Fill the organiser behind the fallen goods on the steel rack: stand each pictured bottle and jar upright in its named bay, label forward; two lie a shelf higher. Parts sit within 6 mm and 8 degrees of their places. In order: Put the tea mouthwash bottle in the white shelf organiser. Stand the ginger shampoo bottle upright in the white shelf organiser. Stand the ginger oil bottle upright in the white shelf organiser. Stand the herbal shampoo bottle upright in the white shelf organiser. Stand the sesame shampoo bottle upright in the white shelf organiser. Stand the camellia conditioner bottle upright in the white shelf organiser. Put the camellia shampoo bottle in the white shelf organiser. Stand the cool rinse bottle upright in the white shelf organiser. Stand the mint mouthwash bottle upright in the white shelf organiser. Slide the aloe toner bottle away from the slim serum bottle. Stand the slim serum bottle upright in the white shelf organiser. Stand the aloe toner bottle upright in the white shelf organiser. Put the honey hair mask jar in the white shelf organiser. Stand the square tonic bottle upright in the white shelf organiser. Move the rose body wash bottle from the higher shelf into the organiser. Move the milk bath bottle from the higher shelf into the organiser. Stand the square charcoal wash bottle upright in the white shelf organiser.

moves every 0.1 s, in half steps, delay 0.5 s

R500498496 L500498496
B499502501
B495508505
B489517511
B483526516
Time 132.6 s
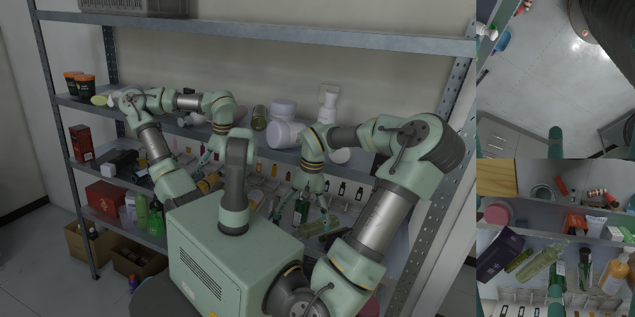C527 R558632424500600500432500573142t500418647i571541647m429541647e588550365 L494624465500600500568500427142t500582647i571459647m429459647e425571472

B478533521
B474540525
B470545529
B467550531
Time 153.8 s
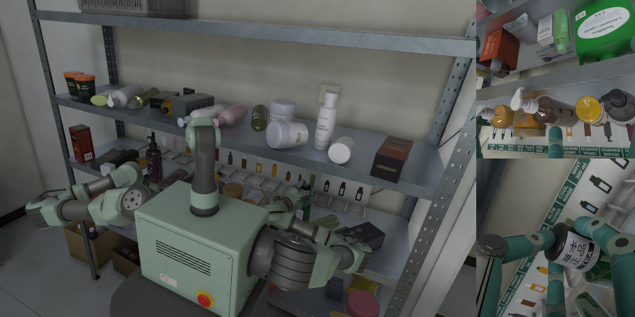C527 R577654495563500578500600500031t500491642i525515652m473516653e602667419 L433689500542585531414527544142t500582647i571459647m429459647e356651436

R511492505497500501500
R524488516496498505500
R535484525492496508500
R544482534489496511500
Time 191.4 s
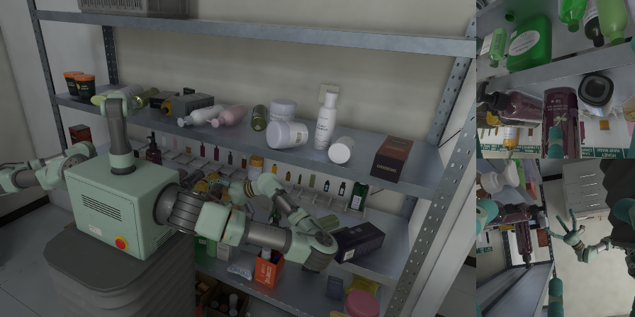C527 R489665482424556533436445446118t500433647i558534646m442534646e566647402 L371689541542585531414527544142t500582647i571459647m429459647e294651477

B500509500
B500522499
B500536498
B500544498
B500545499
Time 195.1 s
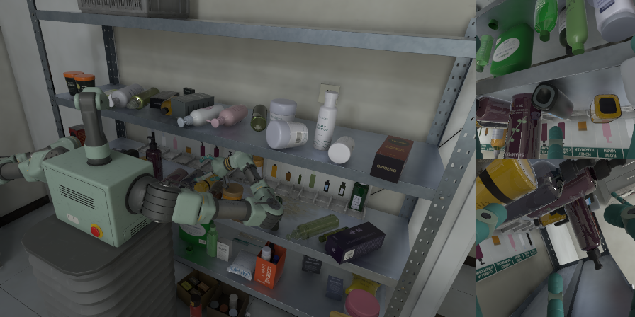C527 R472667543428555541433431474101t500441647i550529646m449529646e535654454 L350689552543585531415527545142t500582647i571459647m429459647e272651489

R507544529459518489500
R501528513473512491500
R501512503487506495500
R501504498
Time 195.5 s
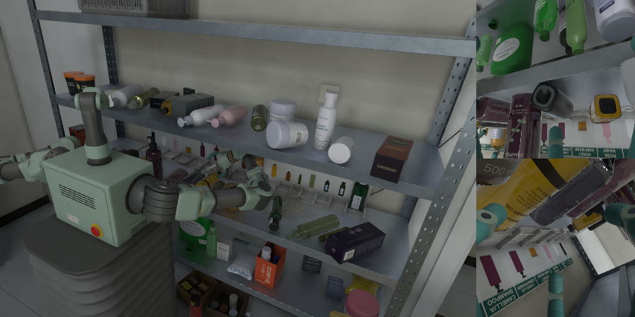C527 R478673562435567537428430501101t500441647i551529647m449529646e527647471 L350689552543585531415527545142t500582647i571459647m429459647e272651489

hold
hold
hold
hold
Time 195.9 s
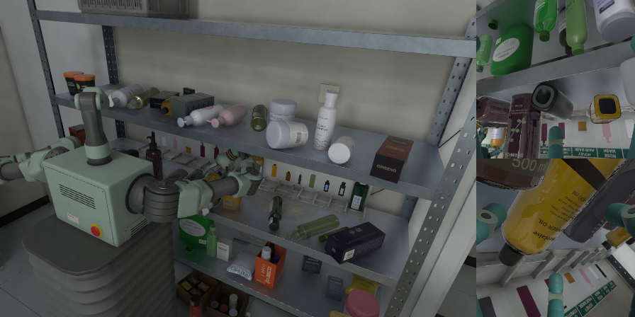C527 R480683569444579524426439527101t500441647i551529647m449530646e518641484 L350689552543585530415527545142t500582647i571459647m429459647e272651489

hold
R497502497496500498500
R492508499491502496500
R483518499483504495500
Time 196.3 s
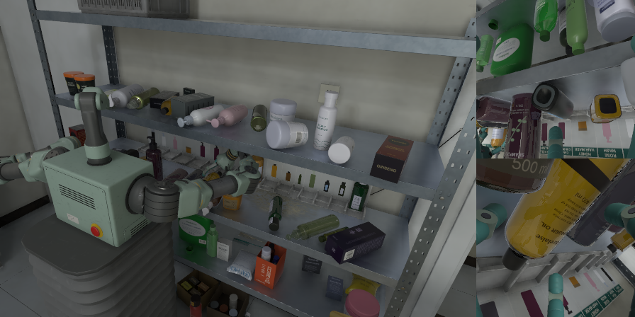C527 R480684569445580523425440529101t500441647i551529647m449530646e517641485 L350689552543585531415527545142t500582647i571459647m429459647e272651489

R476526501477506493500
R472530499480506492500
R476528496483504493500
R484520496
R491512496
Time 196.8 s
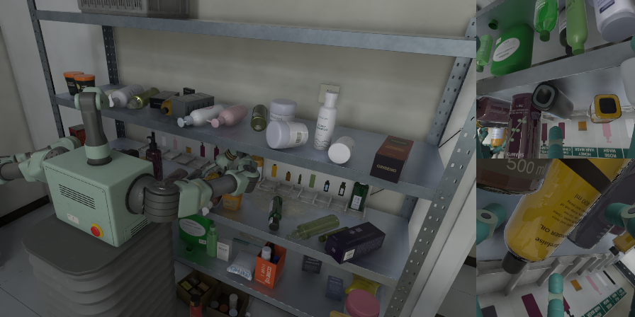C527 R479685569446582521425442532101t500441647i551529647m449530646e516641486 L350689552543585531415527545142t500582647i571459647m429459647e272651489

hold
R500500496
hold
hold
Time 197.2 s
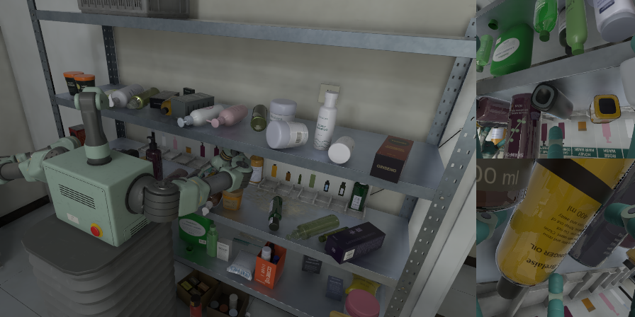C527 R474691569450586512423450541101t500441647i551529647m449530646e510640491 L350689552543585530415527545142t500582647i571459647m429459647e272651489

Rt500508500i492496500m508495500
Rt500512500i489494500m511494500
Ri489494500m511494500
Rt500495500i490494500m510494500
Rt500501500i494495500m506495500
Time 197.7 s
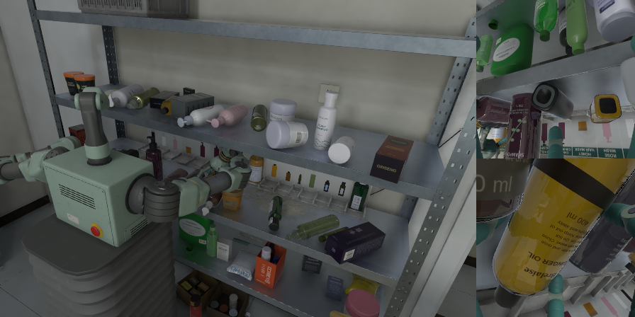C527 R474692569450586511423450541101t500441647i551529647m449530646e509641492 L350689552543585531415527545142t500582647i571459647m429459647e272651489

Rt500516498i480487495m520487495
Rt500533493i469480488m531480488
Rt500535492i464478483m536478483
Rt500541488i468476483m532476483
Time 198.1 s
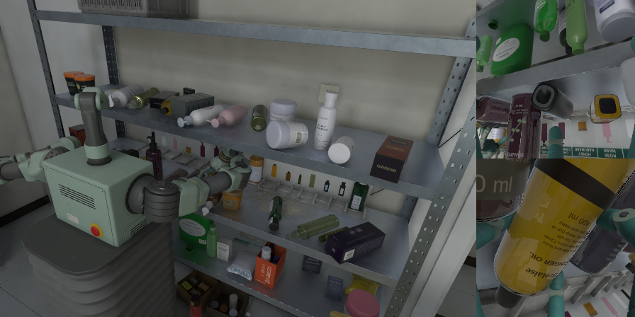C527 R474692569450586511423451541084t500448647i542526647m458526647e509641492 L350689552543585531415527545142t500582647i571459647m429459647e272651489

Rt500541488
Rt500540489i483478489m518477488
Ri486477490
Rm516476489
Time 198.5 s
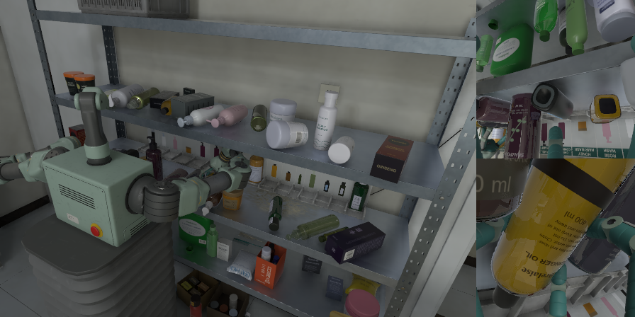C527 R473692569450586511423451541064t500448647i527521644m474521644e509641492 L350689552543585531415527545142t500582647i571459647m429459647e272651489

Ri487476489m516475488
hold
Rt500539489i489476490m514475488
R502492496
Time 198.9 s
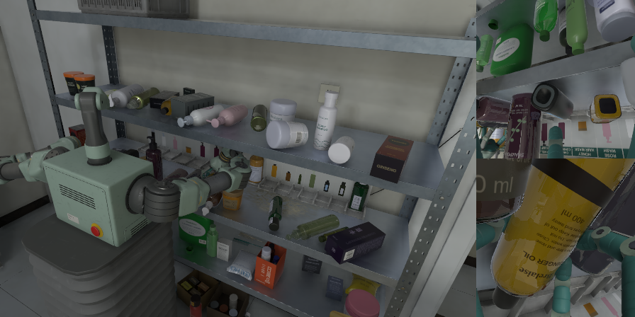C527 R474692569450586511423450541053t500448646i516520642m483520642e509641492 L350689552543585530415527545142t500582647i571459647m429459647e272651489

R502488496i490476491m513475489
R503480499502500501500
R504472500505500504500i491476490m512475489
R508466501508502506500
R508466501508502506500i490476490m510474489
R509470499507502505500
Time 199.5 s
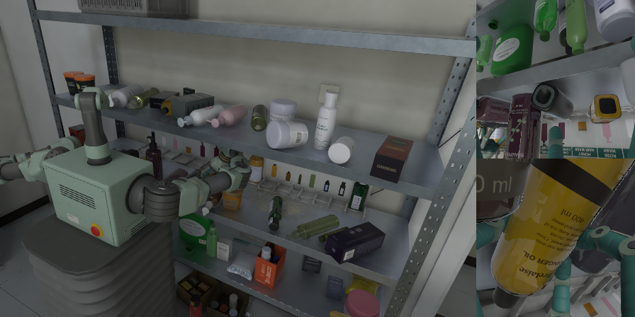C527 R474692569450586511423450541053t500447646i516519642m483519643e509641492 L350689552543585530415527545142t500582647i571459647m429459647e272651489

R504478500505500504500
R503484499t500542489i491475490m510474489
hold
hold
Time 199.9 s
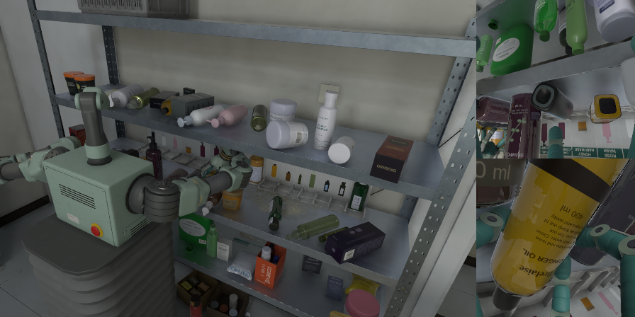C527 R474689570449585514424448540053t500447646i517518643m483519642e510640491 L350689552543585530415527545142t500582647i571459647m429459647e272651489

Ri492475490m509473489
R502494494
Ri493475491m508473490
R505488498505502504500e503496497
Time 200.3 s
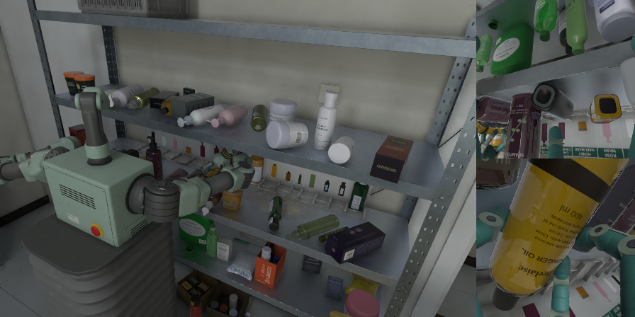C527 R475685571447583517426445538053t500446646i517517643m483518642e512639490 L350689552543585531415527545142t500582647i571459647m429459647e272651489

R509476504514504508500i494474491m507472490e514502486
R521458513530506512500e529512471
R530442521545508517500e541520459
R542432524559510514500i495475491m506472490
R553426524566512508500
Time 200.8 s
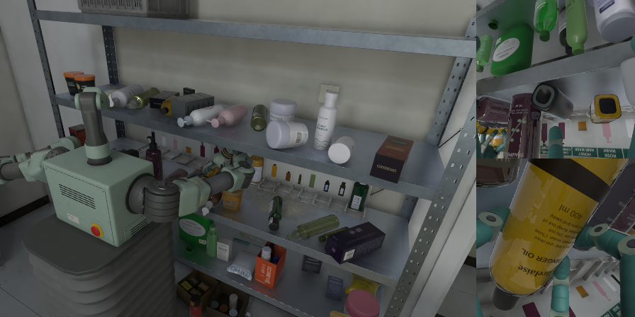C527 R475685571447583517426445538053t500446646i517517643m483518643e512639490 L350689552543585530415527545142t500582647i571459647m429459647e272651489

R564430512568514494500
R575438497567516480500i496474491m505473491
R588448476561516467500
R597458460556516459500
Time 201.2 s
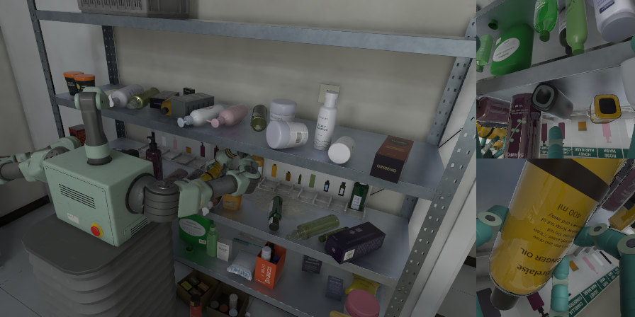C527 R479678575441573535432432529052t500445646i518516643m483517643e517641485 L350689552543585530415527545142t500582647i571459647m429459647e272651489

R604466448551518452500
R605476442545520449500
R603482441539520453500
R594488446531518457500
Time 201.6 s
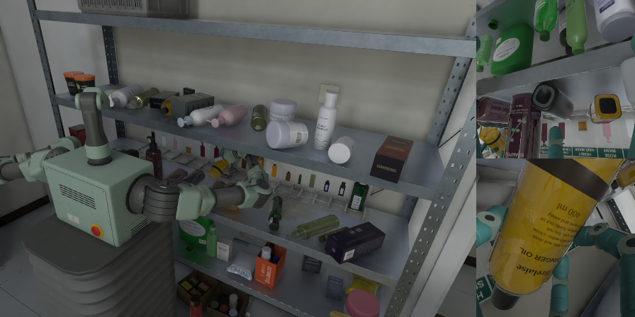C527 R491667578449555567430429505052t500444646i518515643m483516642e527647472 L350689552543585530415527545142t500582647i571459647m429459647e272651489

R573490461522514468500
R548492474516510478500
R522494488
hold
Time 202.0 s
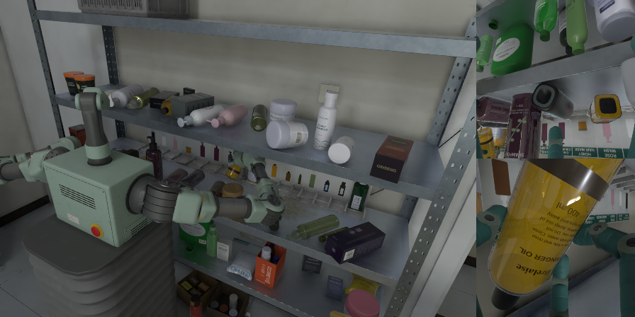C527 R510661570473543586412453495052t500444646i518515643m483516642e536651453 L350689552543585530415527545142t500582647i571459647m429459647e272651489

hold
hold
hold
R500494496501500498500
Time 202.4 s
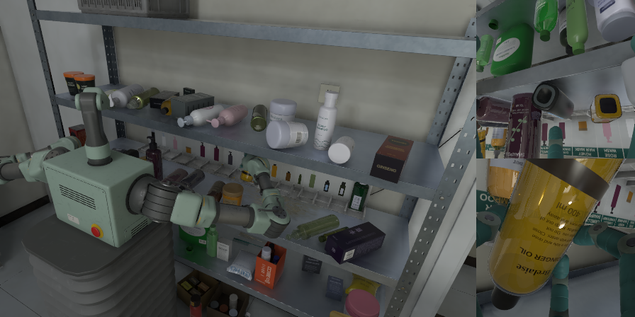C527 R523660564487534593404471498052t500444646i518515643m483516643e539654441 L350689552543585531415527545142t500582647i571459647m429459647e272651489

hold
R507498499502504494500i495475491m503474491
R521504502506508492500
R544516508511518485500
R566526513516526478500
R582534521518530473500
R588536528519532471500
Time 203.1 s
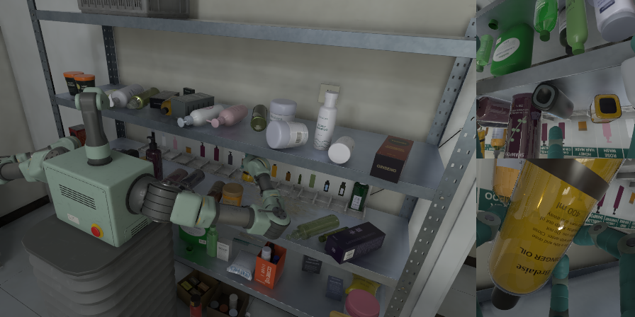C527 R524660564488533594404472498052t500444646i518515643m483516643e539655440 L350689552543585531415527545142t500582647i571459647m429459647e272651489

R580534536517528475500
R565530542513524479500
R546520545508516486500
R529512545
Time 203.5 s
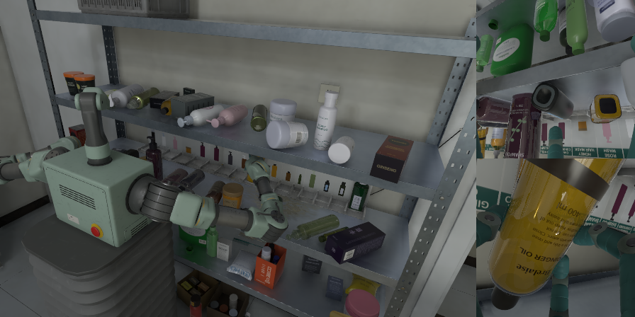C527 R531663566500529596402480506052t500444646i518515643m483516642e537659440 L350689552543585531415527545142t500582647i571459647m429459647e272651489

R516502535502504496500
R509498521
R503496508
hold
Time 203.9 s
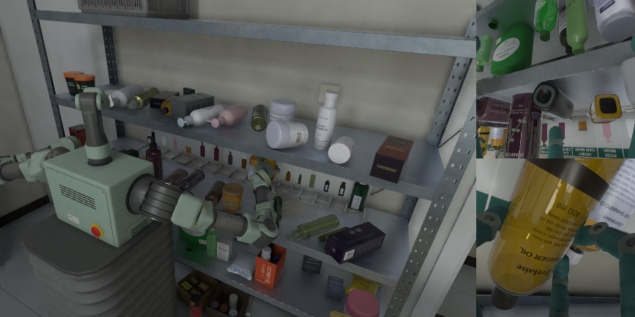C527 R547670573521517596403495522052t500444646i518515643m483516642e529672448 L350689552543585531415527545142t500582647i571459647m429459647e272651489

hold
hold
hold
hold
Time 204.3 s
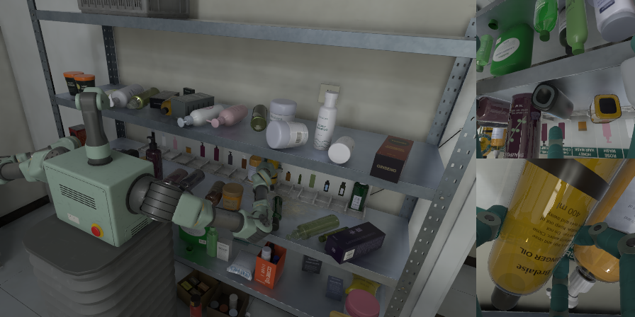C527 R550672579524515596403496525052t500444646i518515643m483516642e527671453 L350689552543585530415527545142t500582647i571459647m429459647e272651489

R499494497t500543488i494475491m502474492
hold
R497494497
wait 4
R501498498
R502502496501498498500
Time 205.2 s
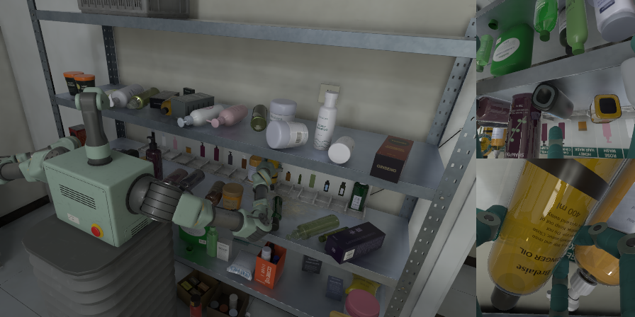C527 R550672580524515596403496525052t500444646i518515643m483516643e527671454 L350689552543585531415527545142t500582647i571459647m429459647e272651489

R502506496
R500506496
R499508497
R497508497
R499508497
R500508496
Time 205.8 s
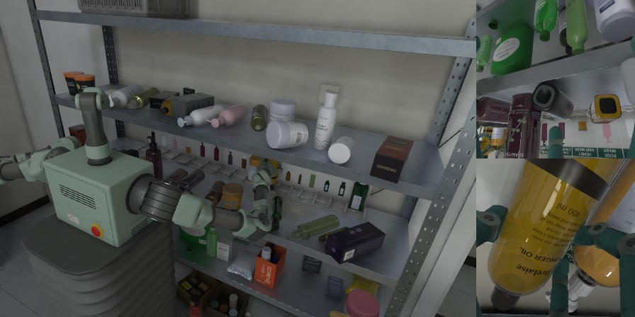C527 R551673580523515596403497524052t500444646i518515643m483516643e527671454 L350689552543585530415527545142t500582647i571459647m429459647e272651489

R500508496
R500508496
R499506497
R499504497
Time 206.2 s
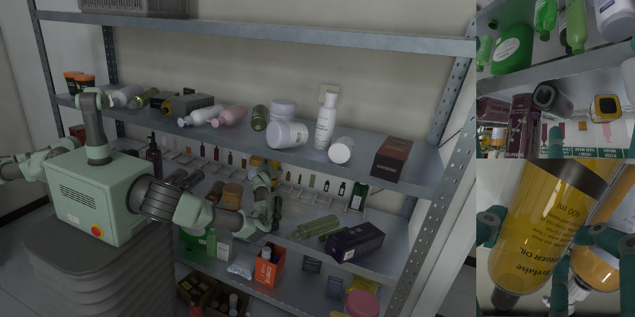C527 R550675580523515596403497524052t500444646i518515643m483516643e526671454 L350689552543585531415527545142t500582647i571459647m429459647e272651489

R499494497
R499494497
hold
hold
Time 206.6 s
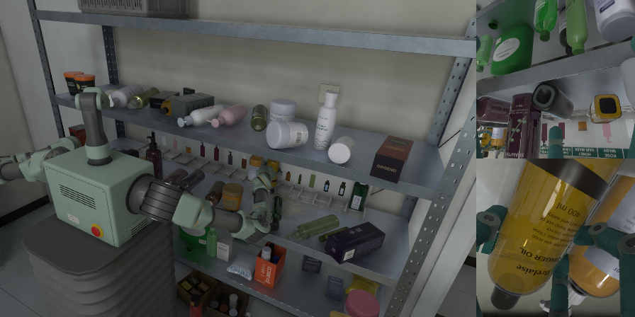C527 R550677580523515596403497524052t500444646i518515643m483516643e526673453 L350689552543585531415527545142t500582647i571459647m429459647e272651489

hold
hold
Rt500538492i492482493m505481494
R502496496502500501500t500516499i496494498m503493498
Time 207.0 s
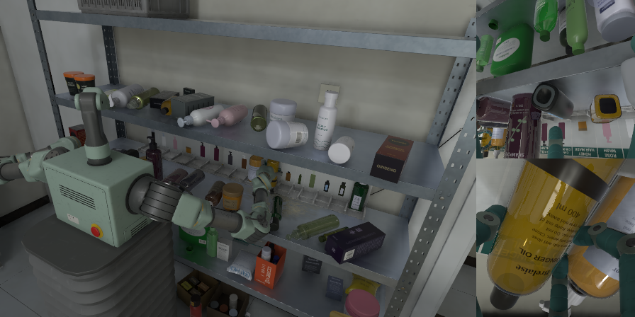C527 R550677580523515596403497524052t500444646i518515643m483516643e525673454 L350689552543585531415527545142t500582647i571459647m429459647e272651489

R502496494t500499500i501500500m499500500
R504496495t500498500i502500500m498500500
Rt500497500i503500500m497500500
R504498495t500498500i504500500m496500500
R504500495t500492500i519507502m480507502
R506500496t500485500i535516502m464516502
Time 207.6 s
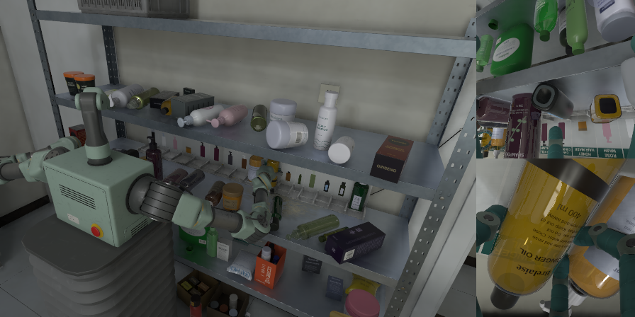C527 R551677580523515596403496524054t500443646i518516643m483517643e526673454 L350689552543585531415527545142t500582647i571459647m429459647e272651489

Rt500491500i537516500m460517500
R503498497t500499500i519508500m476508500
R502498496t500506500i504500500m495500500
R502498494t500507500i497498501m505496501
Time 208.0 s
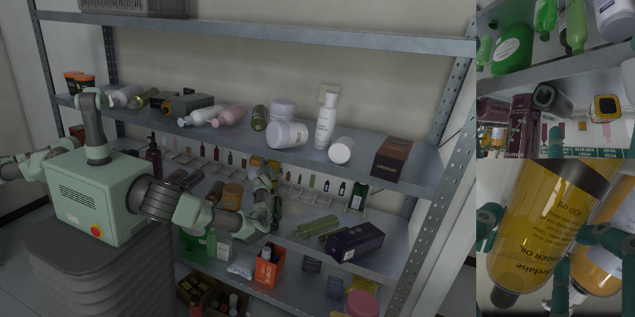C527 R551677580523514596403496524061t500439646i521518643m480519643e526672454 L350689552543585531415527545142t500582647i571459647m429459647e272651489

Rt500507500i497498501
Rt500507501m503498501
hold
hold
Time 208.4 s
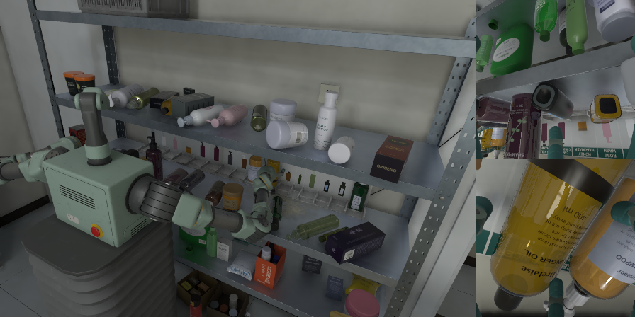C527 R552677580523514596403496524118t500430646i555532645m442534645e526672453 L350689552543585531415527545142t500582647i571459647m429459647e272651489

Rt500501500
R501496498
hold
hold
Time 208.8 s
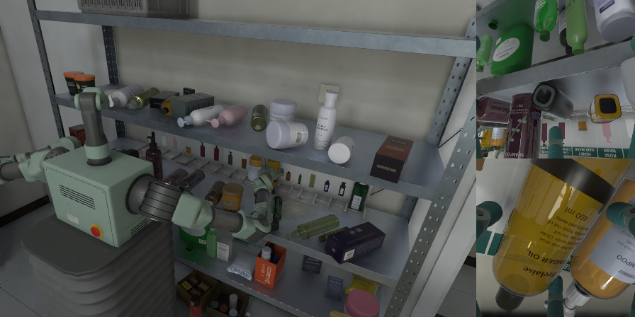C527 R552677579523514596403496524105t500438647i552530646m448530646e526672453 L350689552543585531415527545142t500582647i571459647m429459647e272651489

R499494491
R496488483
R494476467498500504500
R488462452498502510500
R482450434498504525500
R474446422496504540500
R471454408492506555500
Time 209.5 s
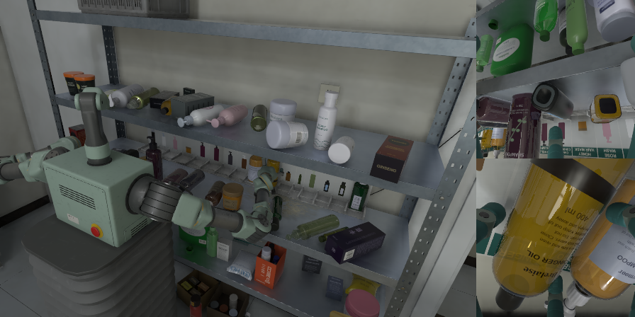C527 R552677579523514596403496524104t500440647i552530646m448530647e527672452 L350689552543585530415527545142t500582647i571459647m429459647e272651489

R471466399488508564500
R470484394485510572500
R469494392484514574500
R467500391483516573500
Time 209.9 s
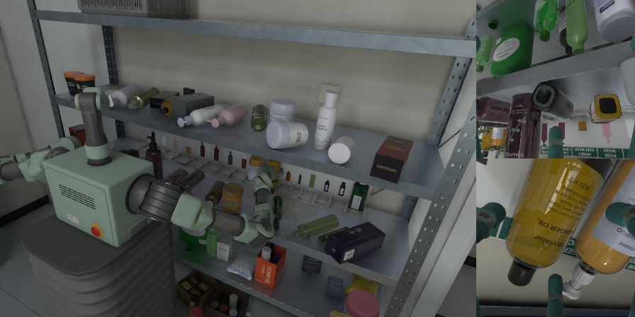C527 R550670570523518596404487526104t500440647i552530646m448530647e531671443 L350689552543585531415527545142t500582647i571459647m429459647e272651489

R463500391481518572500
R458500393479522571500
R452500397475524570500
R448496400474526567500
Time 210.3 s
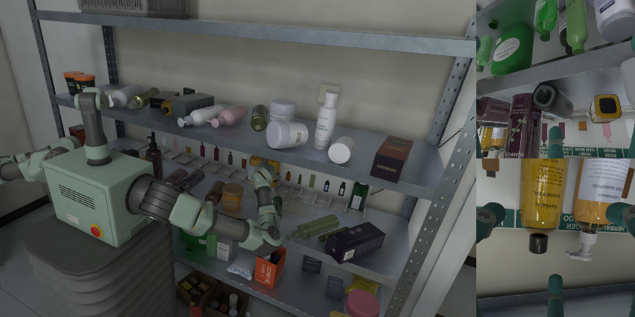C527 R545666555519531593415458531104t500440647i552530646m448530647e535668433 L350689552543585531415527545142t500582647i571459647m429459647e272651489

R444492405472530566500
R441488408469532563500
R437486411467534562500
R434482414465536559500
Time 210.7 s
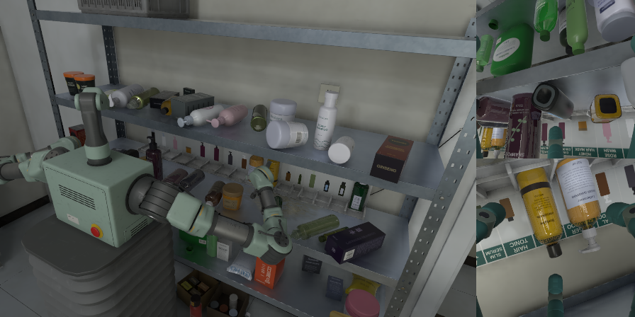C527 R538667536512548587445430546104t500440647i552530646m448530647e539661418 L350689552543585531415527545142t500582647i571459647m429459647e272651489

R431480417463538556500
R428476418462540554500
R427472420459540552500
R428468418457542551500
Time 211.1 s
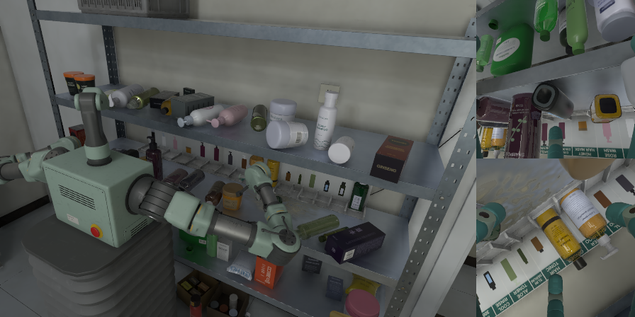C527 R528666518504565576485425564104t500440647i552530646m448530647e542650409 L350689552543585531415527545142t500582647i571459647m429459647e272651489

R429466421456542549500
R435464423458542543500
R441466430460538538500
R456472445469530528500
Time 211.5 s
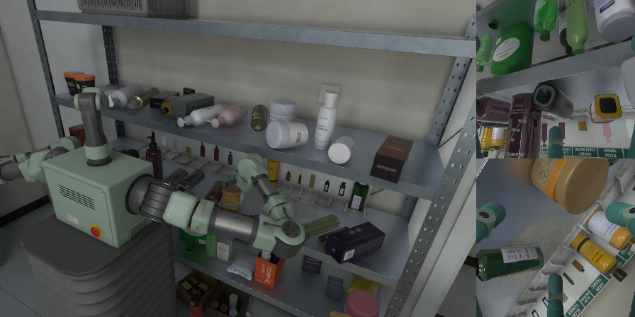C527 R515664503494579561526442577104t500440647i552530646m448530647e544640406 L350689552543585531415527545142t500582647i571459647m429459647e272651489

R470480462477520519500
hold
R492494492
R499498497499500502500
